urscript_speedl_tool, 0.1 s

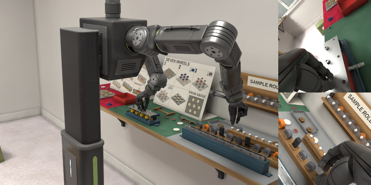R 397 489 1331, 0 100 0, 60 0 80, 16, tips 12 25 104, 20 54 105, 5 54 106, -8 33 55, -18 33 50. L 25 573 1746, 0 100 0, 84 0 -54, 3, tips 12 -29 105, 20 -43 106, 4 -46 106, -9 -36 47, -18 -35 43. Base. Camera 640, 0 27 96, 100 -1 0

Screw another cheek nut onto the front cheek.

speedl(in_tool([0.004, 0.000, -0.002, 0.00, 0.00, 0.00]), a=5) # right
rq_move(203) # right
set_thumb([0.000, 0.000, 0.000]) # right
set_index([0.000, 0.000, 0.000]) # right
set_middle([0.000, 0.000, 0.000]) # right
set_ring([0.000, 0.000, 0.000]) # right
set_little([0.000, 0.000, 0.000]) # right
speedl(in_tool([0.001, -0.004, -0.018, 0.02, -0.01, -0.73]), a=5) # left
rq_move(233) # left
set_thumb([-0.004, 0.013, 0.001]) # left
set_index([0.004, -0.014, -0.003]) # left
set_middle([0.000, -0.013, -0.001]) # left
set_ring([0.000, 0.000, 0.000]) # left
set_little([0.000, 0.000, 0.000]) # left
set_base([0.000, 0.000, 0.00])
